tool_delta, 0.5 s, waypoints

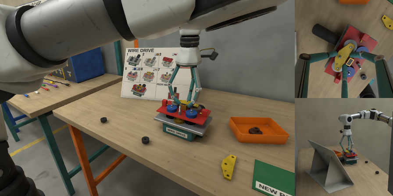R 132 271 523, 0 100 0, -58 0 -81, 37, tips 0 -28 199, 19 14 198, -20 14 198. Base. Camera 1205, -2 42 90, 100 5 0

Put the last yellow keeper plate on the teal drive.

R501501475500500500518t500492500i510504501m491504501 B500500500
